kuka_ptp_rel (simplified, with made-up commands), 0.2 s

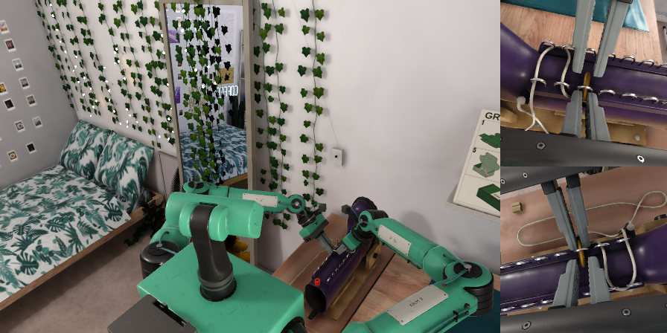R joints 91 27 -102 88 -70 52 -34, 635 4 917, 0 53 -85, 100 -6 -4, 13. L joints 82 37 -96 89 -58 46 -57, 635 48 898, -1 -73 -68, -100 1 1, 6. Torso joints 605. Base. Camera -308 -469 1903, 63 58 -51, 63 -77 -10

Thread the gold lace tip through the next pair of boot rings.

R: PTP_REL {A1 -0.85, A2 -0.51, A3 0.18, A4 -0.47, A5 -0.51, A6 -0.37, A7 -2.54}
L: GRIP(0.0)
